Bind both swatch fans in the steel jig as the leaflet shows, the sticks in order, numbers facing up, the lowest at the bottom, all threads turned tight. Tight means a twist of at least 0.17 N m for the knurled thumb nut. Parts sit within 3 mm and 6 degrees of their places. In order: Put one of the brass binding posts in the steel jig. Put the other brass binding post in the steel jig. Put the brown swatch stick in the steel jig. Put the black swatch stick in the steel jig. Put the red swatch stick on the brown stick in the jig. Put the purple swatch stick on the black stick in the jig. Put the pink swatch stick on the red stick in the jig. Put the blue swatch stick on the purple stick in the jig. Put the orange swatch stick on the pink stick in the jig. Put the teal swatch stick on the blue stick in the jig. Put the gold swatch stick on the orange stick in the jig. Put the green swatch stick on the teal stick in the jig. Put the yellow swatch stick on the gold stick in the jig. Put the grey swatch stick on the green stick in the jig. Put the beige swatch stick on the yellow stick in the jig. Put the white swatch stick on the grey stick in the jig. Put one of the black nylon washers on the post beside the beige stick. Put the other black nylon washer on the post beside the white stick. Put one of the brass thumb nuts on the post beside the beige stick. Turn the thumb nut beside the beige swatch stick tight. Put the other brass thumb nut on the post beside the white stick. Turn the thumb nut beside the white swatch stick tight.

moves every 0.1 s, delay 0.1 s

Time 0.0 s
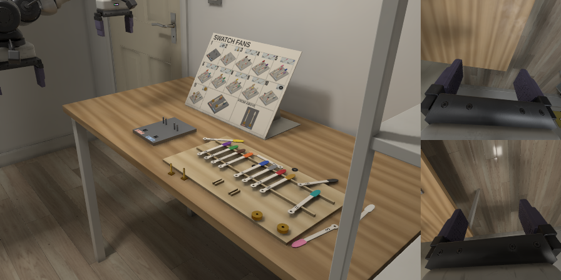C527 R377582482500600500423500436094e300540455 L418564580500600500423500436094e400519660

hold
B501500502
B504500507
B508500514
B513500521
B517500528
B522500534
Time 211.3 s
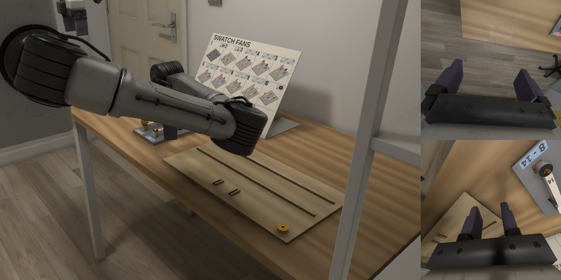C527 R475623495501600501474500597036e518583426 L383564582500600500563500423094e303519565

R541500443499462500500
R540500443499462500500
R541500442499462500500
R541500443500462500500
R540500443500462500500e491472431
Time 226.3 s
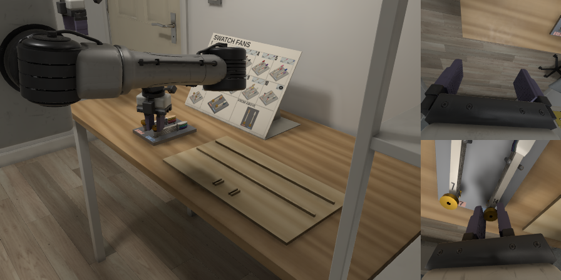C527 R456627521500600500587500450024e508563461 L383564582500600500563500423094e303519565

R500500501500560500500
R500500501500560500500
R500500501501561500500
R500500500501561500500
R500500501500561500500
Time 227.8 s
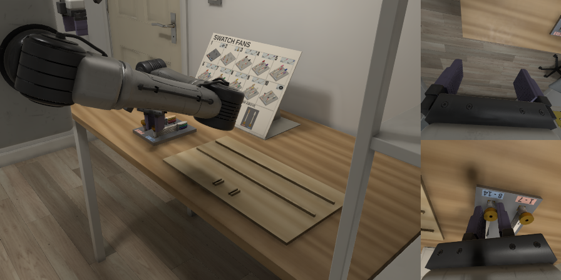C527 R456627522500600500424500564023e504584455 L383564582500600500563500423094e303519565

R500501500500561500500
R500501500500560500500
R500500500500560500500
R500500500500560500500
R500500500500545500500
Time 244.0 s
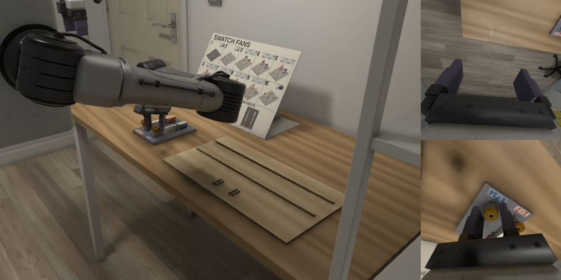C527 R456627521500600500401500486032e507576457 L383564582500600500563500423094e303519565

R500500500500440500500
R500500500500440500500
R500500500500439500500
R500499500500439501500
R500500500500440500500
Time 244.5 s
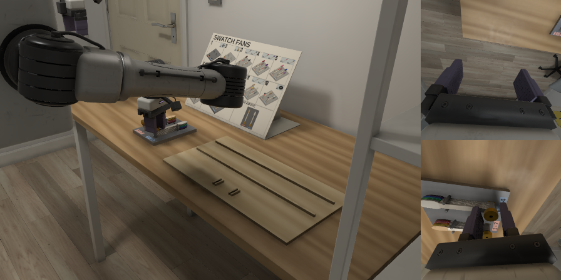C527 R456627521500600500469500405032e508569459 L383564582500600500563500423094e303519565

R500500500500440500500
R500500500500439500500
R500499501500440500500
R500500500500440500500
R500500500500439500500
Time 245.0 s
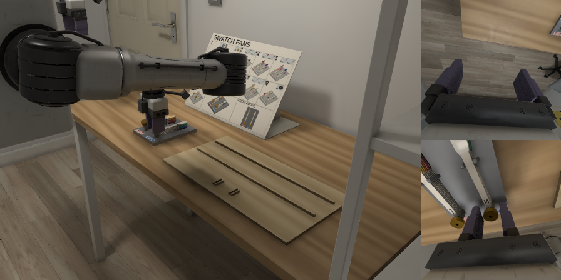C527 R456627522500600500571500429032e508563460 L383564582500600500563500423094e303519565

R500500500500439500500
R500500500500440500500
R500500500500440499500
R500500500500440499468
R500499500500454500500
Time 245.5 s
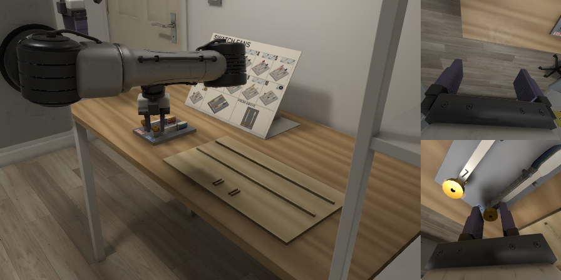C527 R456627521500600500595500531032e508558462 L383564582500600500563500423094e303519565

R500500500500478500500
hold
hold
hold
hold
R500500500500515500500
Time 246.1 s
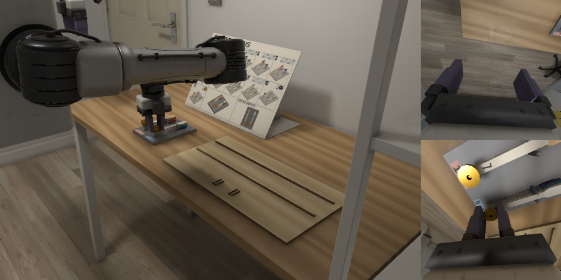C527 R456627521500600500587500549024e508558462 L383564582500600500563500423094e303519565

R500500500500537500500
R500501500500552500500
R500501500500557501500
R500500500500558501500
R500500500500558500500
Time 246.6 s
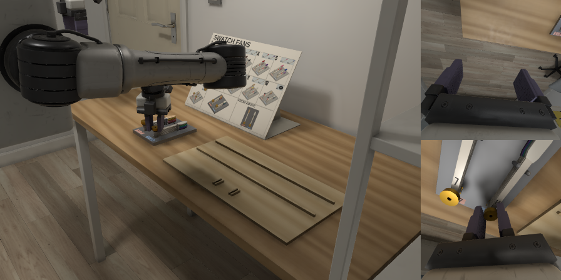C527 R456627521500600500593500464024e508561461 L383564582500600500563500423094e303519565

R500501500500557500500
R500501500500557500500
R500500500500558500500
R500500501500558500500
R500501500501558500500
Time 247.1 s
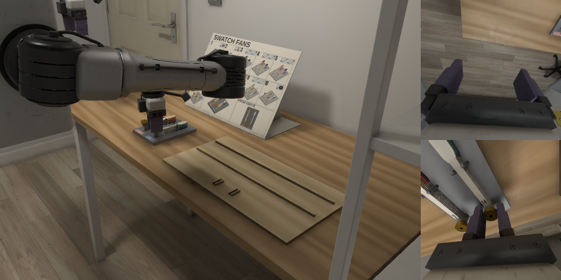C527 R456627521500600499515499401024e508567460 L383564582500600500563500423094e303519565

R500501500501558500500
R500500500500558500500
R500500500500558500500
R500500500500557500500e499509497
R500500500500558500500
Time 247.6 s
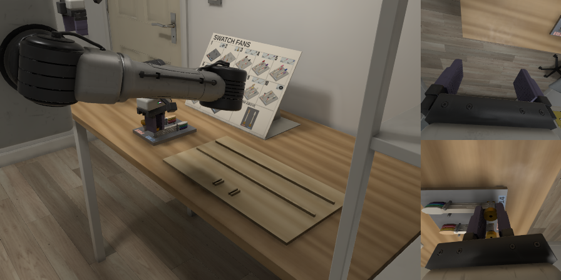C527 R456627521500600500422500438022e507572458 L383564582500600500563500423094e303519565

R500500500500558500500
R500501500500558500500
R501501500500558500500
R501501500500559500500
R501501500500559500500
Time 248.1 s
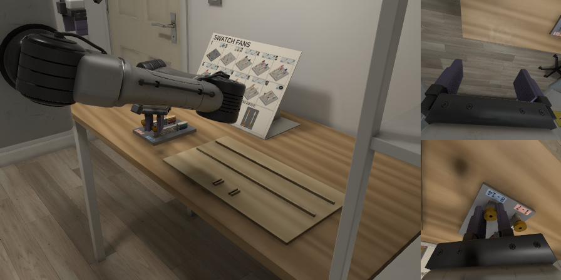C527 R456627521500600500407500537022e506579456 L383564582500600500563500423094e303519565

R501501500500559500500
R501501500500545500500
R501501500500522500500
hold
hold
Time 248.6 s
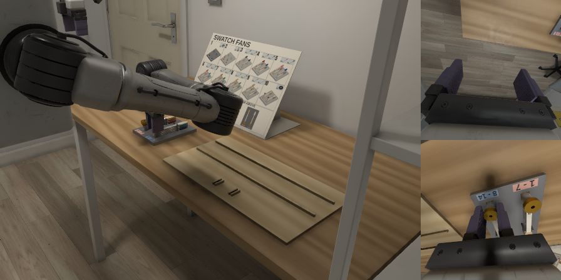C527 R456627521500600500444500583022e504584455 L383564582500600500563500423094e303519565

R501500500500523500500
R501500500500543500500
R500501500500552500500
R500501500500552500500
R500501500500552500500
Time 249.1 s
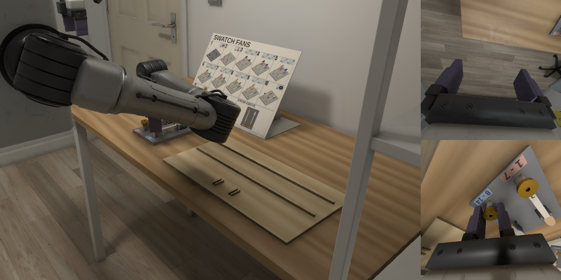C527 R457627522500600500507500600024e502590454 L383564582500600500563500423094e303519565

R500500500500549500500
R499500500500531500500
hold
hold
R500500500500501500500
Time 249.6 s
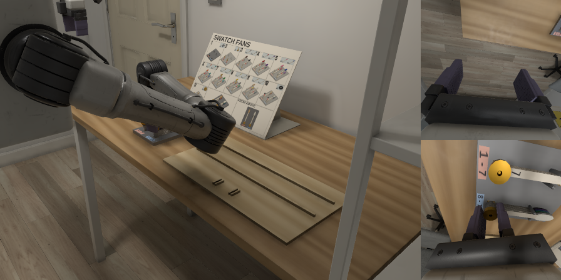C527 R457627521500600500550500587023e499594453 L383564582500600500563500423094e303519565

R500500500500501500510
R500500500500501500508
hold
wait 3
R500500500500497500500
R500500500500478500500
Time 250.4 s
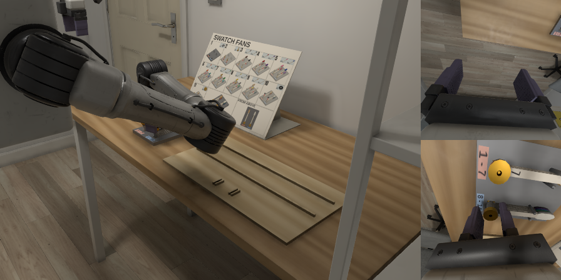C527 R457627521500600500550500586031e499594453 L383564582500600500563500423094e303519565

R500500500500457500500
R500500500500447500500
R500500500500445500500
R500500500500445500500
R500500500500445500500
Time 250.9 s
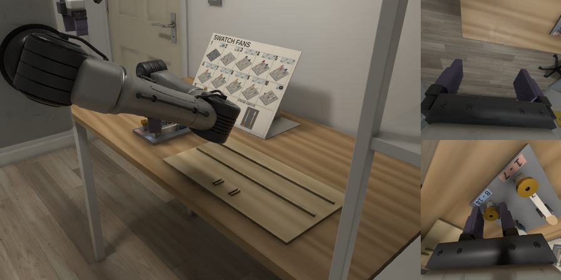C527 R456628521500600500472500596031e503586455 L383564582500600500563500423094e303519565

R500500500500445500500
R500500500500445500500
R500500500500445500500
R500500500500448500469
R500500500500467500500
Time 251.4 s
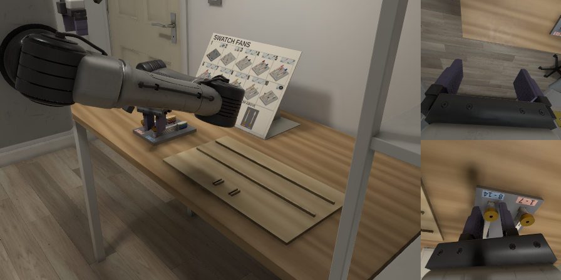C527 R456628521500600500407500537031e506579456 L383564582500600500563500423094e303519565

R500500500500488501500
hold
hold
hold
R500500500500503499500
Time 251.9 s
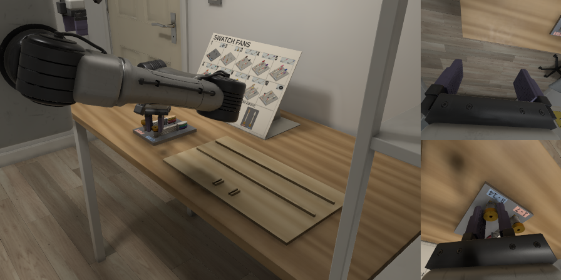C527 R456628521500600500400500508024e506577457 L383564582500600500563500423094e303519565

R500500500500519499500
R501500500500537500500
R501500500500546500500
R500500500500548500500
R501500500500550500500
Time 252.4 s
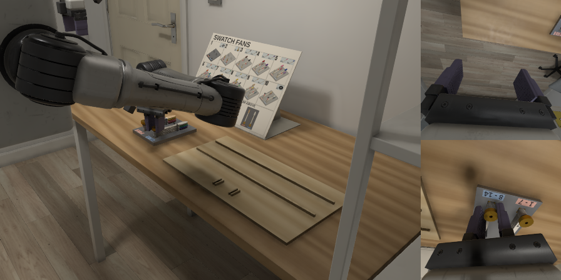C527 R456628522500600500417500556024e505582456 L383564582500600500563500423094e303519565

R501500500500546500500
R500500500500529500500
R500500500500511500500
hold
R500500500
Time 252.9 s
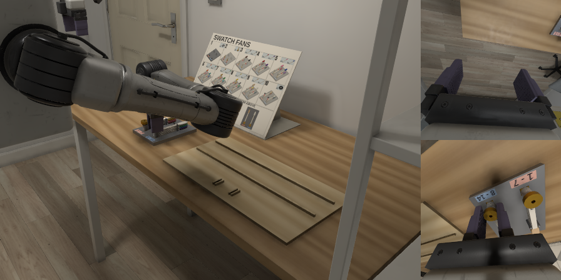C527 R457628522500600500457500590022e504585455 L383564582500600500563500423094e303519565

R500500500500504500500
R500500500500520500500
R500500500500537500500
R500500500500547500500
R500500500500549500500
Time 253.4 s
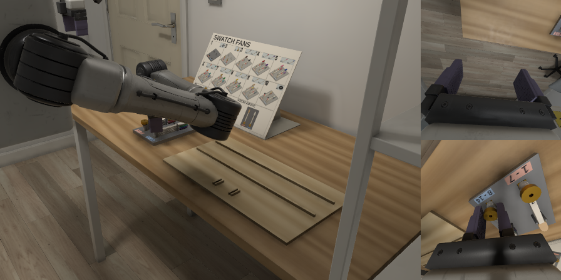C527 R457628522500600500490500600024e502589454 L383564582500600500563500423094e303519565

R500500500500549500500
R499500500500546500500
R499500500500529500500
hold
R501500500500503500500
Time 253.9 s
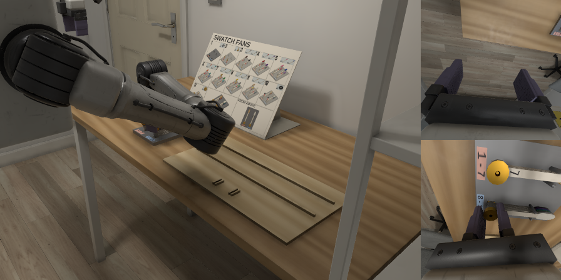C527 R456627522500600500556500583024e499595453 L383564582500600500563500423094e303519565

hold
R500500500500501500513
hold
hold
hold
hold
